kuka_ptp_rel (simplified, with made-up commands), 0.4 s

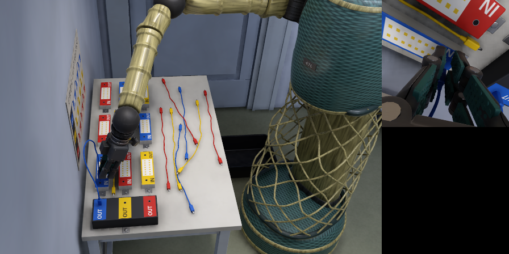R joints 98 23 58 72 87 56 -112, 983 -141 71, 34 -9 -94, 26 97 0, 11. Torso joints 715. Camera 1385 810 1219, -46 -58 -68, -81 59 4

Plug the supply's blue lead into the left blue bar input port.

PTP_REL {A1 -0.58, A2 -0.25, A3 -0.23, A4 -0.28, A5 -0.33, A6 -0.53, A7 0.30}
GRIP(0.0)
